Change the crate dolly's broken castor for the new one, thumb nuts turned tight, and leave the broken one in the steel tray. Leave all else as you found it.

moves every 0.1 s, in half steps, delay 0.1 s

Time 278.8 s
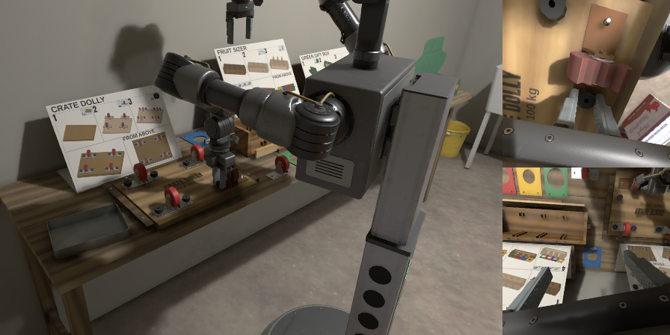C528 R492574624500600500447500415110e549515598 L478679544500600500575500434025e455573500

L502500499500366500500
L500500500500364500500
L500500500500366500500
L500500500500366500500
L500500500500366500500e494522492
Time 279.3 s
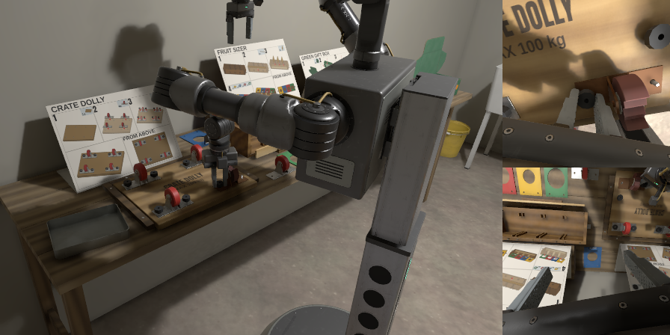C528 R492574624500600500447500415110e549515598 L478679544500600500588500548024e452581497

L500500500500366500500
L500500500500364500500e496514495
L500500500500364500500e498506496
L500500500500364500500
L500500500500364500500e500496500
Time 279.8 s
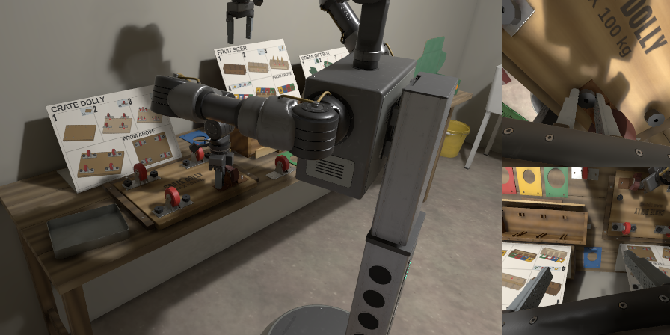C528 R492574624500600500447500415110e549515598 L478679544500600500507500600024e451584496

L499500498500364500500
L499500498498366501500e502496504
L499500498500364500500e500494500
L499500498500366500500
L499500498500364500500e499496503
